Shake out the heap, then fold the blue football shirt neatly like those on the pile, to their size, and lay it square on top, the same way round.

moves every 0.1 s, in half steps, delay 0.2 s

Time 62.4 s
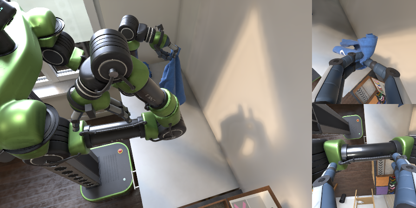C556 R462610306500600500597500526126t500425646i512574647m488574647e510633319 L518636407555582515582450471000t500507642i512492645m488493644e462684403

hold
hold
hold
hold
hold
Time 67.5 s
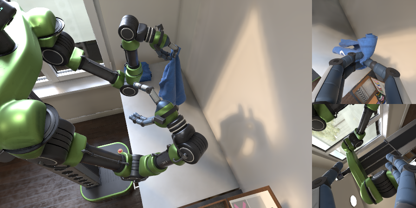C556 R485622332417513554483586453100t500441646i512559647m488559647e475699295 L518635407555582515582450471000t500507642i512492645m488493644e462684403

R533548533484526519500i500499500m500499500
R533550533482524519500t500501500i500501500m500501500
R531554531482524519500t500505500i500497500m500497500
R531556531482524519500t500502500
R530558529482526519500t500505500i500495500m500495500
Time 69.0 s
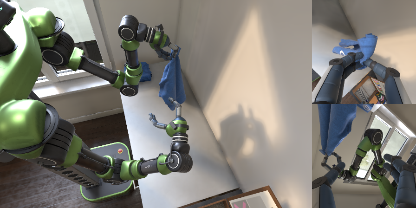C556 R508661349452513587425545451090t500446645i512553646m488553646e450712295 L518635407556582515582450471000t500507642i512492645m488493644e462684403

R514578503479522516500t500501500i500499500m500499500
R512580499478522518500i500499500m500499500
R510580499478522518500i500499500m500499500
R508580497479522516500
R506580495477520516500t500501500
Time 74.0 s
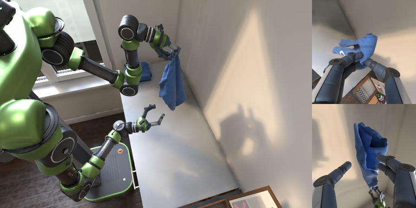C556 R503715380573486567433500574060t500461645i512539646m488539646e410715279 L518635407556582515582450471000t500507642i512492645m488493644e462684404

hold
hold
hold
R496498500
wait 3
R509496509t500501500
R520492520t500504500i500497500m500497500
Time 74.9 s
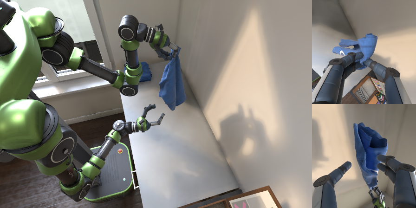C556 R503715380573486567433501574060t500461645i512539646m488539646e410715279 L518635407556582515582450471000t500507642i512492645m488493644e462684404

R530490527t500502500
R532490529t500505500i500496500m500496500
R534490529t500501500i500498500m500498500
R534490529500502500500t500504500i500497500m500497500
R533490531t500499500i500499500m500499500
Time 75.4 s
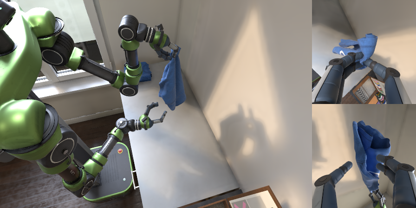C556 R508714384573486567433501574053t500465645i512536646m488536646e413716286 L518635407556582515582450471000t500507642i512492645m488493644e462684404

R531490531t500500501
R532490529t500499500i500499500m500499500
R532490527
R521494518
R509496509
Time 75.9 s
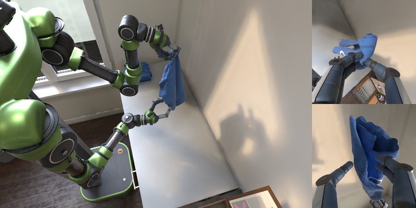C556 R516712391574486566433500574052t500465646i512534647m488534647e418717294 L518635407556582515582450471000t500507642i512492645m488493644e462684403

hold
hold
hold
hold
hold
hold
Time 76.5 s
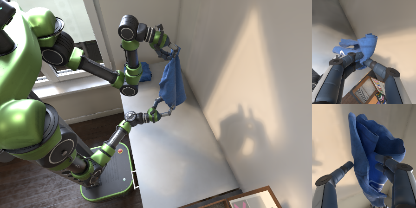C556 R518711393574486566433500574051t500465645i512534647m488534647e419717296 L518635407556582515582450471000t500507642i512492645m488493644e462684403

R498498500
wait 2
Rt500502500i500499500m500499500
Rt500511498i500492499m500492499
Rt500519495i500486497m500486497
Rt500520494i500484496m500484496
Rt500496502i500501501m500501501
R498498500
hold
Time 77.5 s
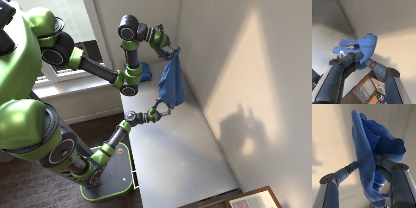C556 R518711393574486566433500574019t500484641i512520644m488520644e419717296 L518635407556582515582450471000t500507642i512492645m488493644e462684403

Ri500503501m500503501
Rt500501500i500499500m500499500
Rt500507498i500495499m500495499
R500498500t500501500i500499500m500499500
Rt500506499i500495499m500495499
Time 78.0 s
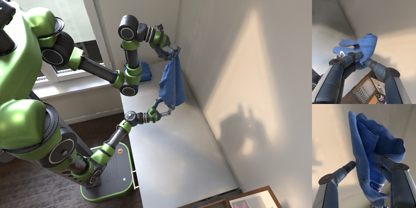C556 R518711393574486566433500574038t500472645i512527647m488527647e419717296 L518635407556582515582450471000t500507642i512492645m488493644e462684403

Rt500499501i500500501m500500501
R498500500t500505499i500496499m500496499
Rt500500501i500500501m500500501
Rt500503499i500497499m500497499
Rt500500501i500500501m500500501
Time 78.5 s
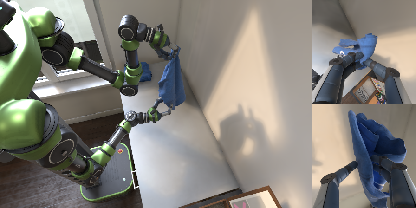C556 R518711393574486566433500574028t500478645i512523646m488523646e419717296 L518635407556582515582450471000t500507642i512492645m488493644e462684403

R498498500t500502500i500499500m500499500
Rt500508497i500494498m500494498
Rt500499500i500499500m500499500
R498498500t500506498i500495499m500495499
Rt500497502i500501501m500501501
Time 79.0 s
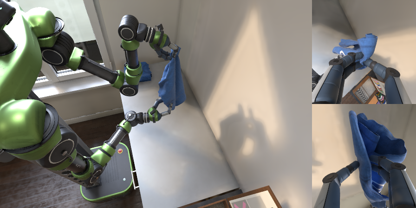C556 R518711393574486566433500574020t500483644i512519645m488519645e419717296 L518635407556582515582450471000t500507642i512492645m488493644e462684403

Rt500501500i500499500m500499500
Rt500497502i500501501m500501501
Rt500501500i500499500m500499500
Rt500504499i500497499m500497499
Rt500501500i500499500m500499500
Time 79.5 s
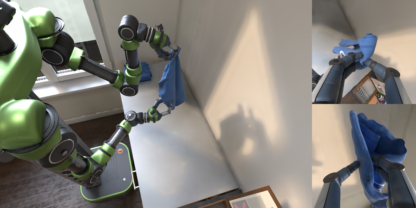C556 R518711393574486566433500574020t500481645i512519646m488519646e419717296 L518635407556582515582450471000t500507642i512492645m488493644e462684403

R498498500t500501500i500499500m500499500
Rt500499501i500501501m500501501
R498498500502500500500t500502500i500499500m500499500
Rt500507497i500494498m500494498
Rt500512495i500491497m500491497
Rt500508497i500493498m500493498
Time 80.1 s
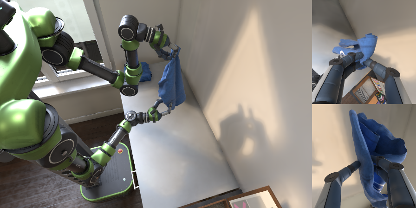C556 R518711393574486566433500574016t500484645i512517646m488517646e419717296 L518635407556582515582450471000t500507642i512492645m488493644e462684403

Rt500508497i500493498m500493498
Rt500508497i500492498m500492498
Rt500511496i500491497m500490497
R500498502t500511495i500490496m500490496
R500498502500498500500t500512494i500490496m500489496
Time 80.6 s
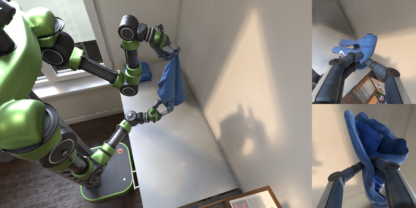C556 R518711393574486566433500574000t500495641i512508644m488508644e419717296 L518635407556582515582450471000t500507642i512492645m488493644e462684403

Rt500512494i500489496
hold
Rm500489495
Rt500513493m500488495
Ri500489495
hold
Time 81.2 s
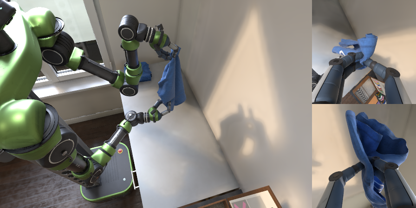C556 R519711393573486567432500574000t500495641i512507644m488508644e419717297 L518635407556582515582450471000t500507642i512492645m488493644e462684403

hold
hold
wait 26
R499488490492498501500 L496500502
R502478478482498504500 L494500505500500502500
R505472470476496504500 L493502507
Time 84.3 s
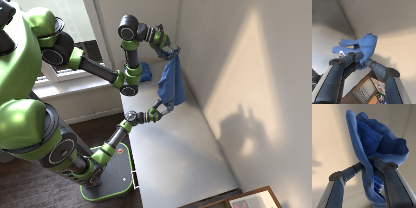C556 R519711393573487567432500574000t500495641i512507644m488507644e419717296 L518636407556582515582450471000t500507642i512492645m488493644e462684404

R505470468474496504500 L493502507
R505470468474496504500 L493502507498498502500
R505468470474496504500 L491502507
R507468468474496504500 L491502509
R505468468476494504500 L491504509
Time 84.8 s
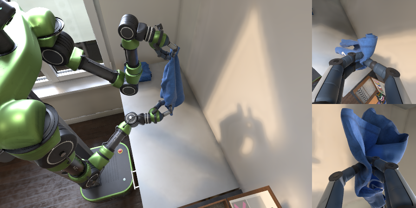C556 R520705387571502570430512570000t500495641i512507644m488507644e416717292 L517636409554583515583451472000t500507642i512492645m488493644e462684405

R505466468476494504500 L491504509500498502500
R505464468474496504500 L491506509
R505464468474496504500 L493506509498498502500
R505464468474496504500 L493508509498500502500
R505464470474494504500 L493506509498500502500
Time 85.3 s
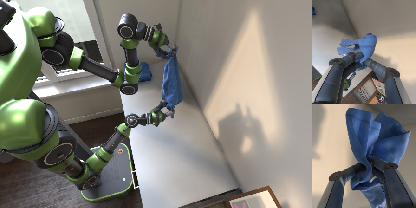C556 R522698380568519571427523564000t500495641i512507644m488507644e414717291 L516638411553583515583452473000t500507642i512492645m488493644e461685407

R507464470474496504500 L491506509
R507464470474496504500 L491506509500498502500
R507464468473496506500 L491508509500498502500
R505464468473496506500 L491508509
R505464468474494504500 L491508509498500502500
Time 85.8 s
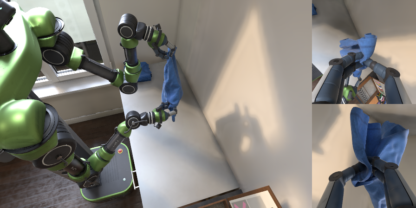C556 R523691373565535568424532556000t500495641i512506644m488507644e416717294 L515640413552584515584453474000t500507642i512492645m488493644e460686409

R505464468474494504500 L491508509
R507462470474494504500 L493510509498498502500
R507460470474496504500 L493512509
R505460470474496504500 L493512507500498502500
R505460470473496506500 L491510507
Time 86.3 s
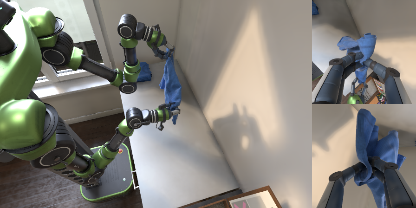C556 R525684367561550562421540546000t500495641i512506644m488507644e423717300 L514642415550585514585454476000t500507642i512492645m488493644e458688411

R504460472473496506500 L492510505500500502500
R504460474473496506500 L492512505498500502500
R504460474474494504500 L494512505498498502500
R504460476474494504500 L494512505498498502500
R504460474474496504500 L494512503
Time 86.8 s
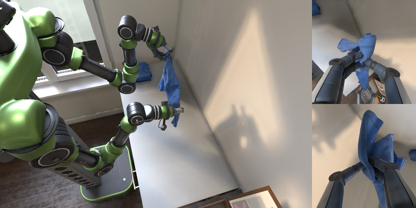C556 R526676361557563553418545535000t500495641i512506644m488507644e435715307 L513645417549586514586455476000t500507642i512492645m488493644e456690412

R504460476473496506500 L494512501
R504460476473496506500 L494512501500498502500
R504460478473496506500 L494512501
R504460478474496504500 L494512499498498502500
R504460480474494504500 L494510499
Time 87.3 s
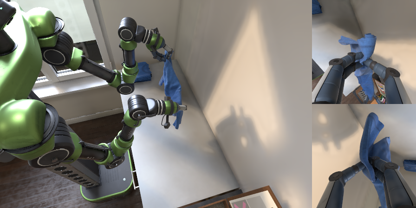C556 R528669356553574542415547524000t500495641i512506644m488507644e446712313 L512648418548587514587455478000t500507642i512492645m488493644e455691412

R502462480474494504500 L494510499498500502500
R502462480474496504500 L494510497
R502462480473496506500 L494510497500500502500
R504462482473496506500 L494510497500498502500
R503464484475496506500 L496508498
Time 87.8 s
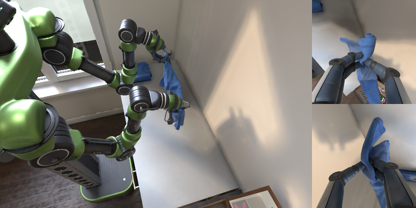C556 R529661351549582528413548511000t500495641i512506644m488507644e459705321 L511650418547587513587456479000t500507642i512492645m488493644e453693412

R501464484476494504500 L496508496498498502500
R501466484476496504500 L496506496
R499476488482496502500 L496504496
hold
hold
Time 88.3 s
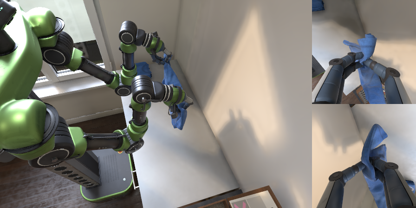C556 R530654347545588514411546499000t500495641i512506644m488507644e469696328 L511652417545588512588457480000t500507642i512492645m488493644e451694411

R498498498
hold
hold
hold
hold
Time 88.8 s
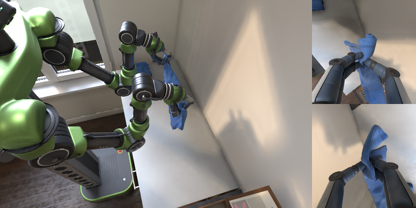C556 R530653347545588512411546497000t500495641i512506644m488507644e471695329 L511653417545588512588457480000t500507642i512492645m488493644e451695411

hold
hold
hold
hold
R524442502524526482500 L521444508512508479500
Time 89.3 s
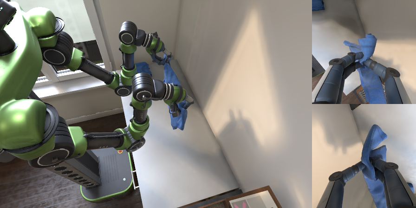C556 R530653347545588512411546497000t500495641i512506644m488507644e471695329 L511653417545588512588457480000t500507642i512492645m488493644e451695411

R548392506543548468500 L545396516521514462500
R553388509541544465500 L551392518519514462500
R536442507522526482500 L535442513510508481500
R496560500501510512500 L496560500499502512500
R461658489491502539500 L461658489491500539500
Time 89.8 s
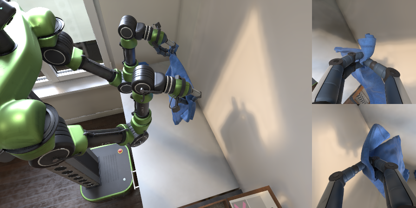C556 R537638348561578517421556525000t500495641i512506644m488507644e475689333 L518638419561578517578445470000t500507642i512492645m488493644e456690413

R455662486489500539500 L455662486488500541500
R473588490 L471586491494500524500
R504446500503500488500 L504446500503500486500
R529342509511500461500 L529344509511500461500
R537336509512500459500 L537336509512500459500
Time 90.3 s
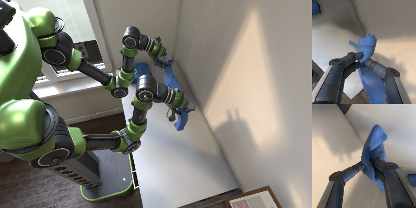C556 R533658347548587513414544525000t500495641i512506644m488507644e467698328 L513658418547587513586458472000t500507642i512492645m488493644e446699412

R526408506506500476500 L526408506506500476500
R490548495497500512500 L490548497497500512500
R459654486489500537500 L459654488489500539500
R455660486489500539500 L453660486488500541500
R471598491494500526500 L469598491
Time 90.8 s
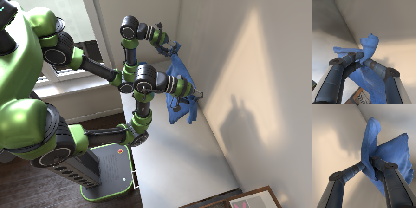C556 R536649348554583515417550526000t500495641i512506644m488507644e471694331 L517649419554583515583452471000t500507642i512492645m488493644e451695413

R488504497500500504500 L488504497500500502500
R496448498503500488500 L498446500503500486500
R498440500503500486500 L498440500
L496464498503500492500
hold
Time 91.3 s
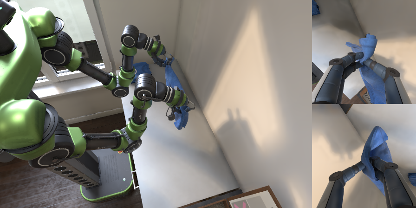C556 R533654347550585514415546526000t500495641i512506644m488507644e468697329 L513655418550586513585455471000t500507642i512492645m488493644e447697412

L496494498
R496496498
hold
hold
hold
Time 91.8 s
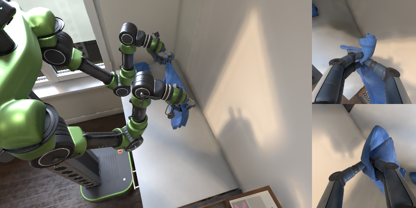C556 R532653347551585514415547526000t500495641i512506644m488507644e468696330 L513653418550585514584455471000t500507642i512492645m488493644e449697412

L496498500500500498500
hold
hold
hold
L498500498
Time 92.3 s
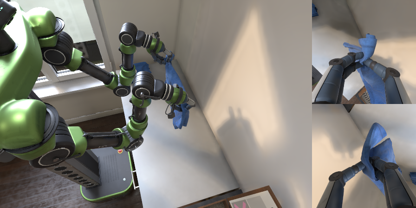C556 R532653347551585514415547526000t500495641i512506644m488507644e468696330 L513653418551585514584454471000t500507642i512492645m488493644e448697412

hold
hold
hold
hold
hold
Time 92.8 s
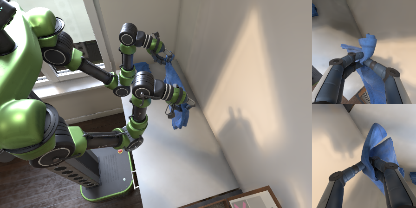C556 R532653347551585514415547526000t500495641i512506644m488507644e468696330 L513653418551585514584454471000t500507642i512492645m488493644e448697412

hold
hold
hold
hold
hold
